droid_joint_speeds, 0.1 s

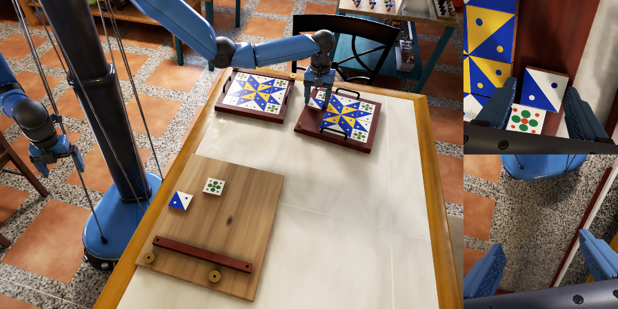R joints -32 -10 125 0 -115 32, 312 -68 1022, 0 0 -100, 0 100 0, 94. L joints 80 39 64 3 -96 64, 195 803 1057, 7 10 -99, -59 -80 -12, 61. Torso joints 845. Base. Camera 1036 302 1793, -65 14 -74, 21 98 1

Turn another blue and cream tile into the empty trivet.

[-0.01, 0.01, -0.01, 0.00, -0.01, 0.01, 0.00, -0.05, 0.18, -0.33, -0.01, 0.15, 0.04, 0.35, -0.001, 0.000, 0.000, 0.00]
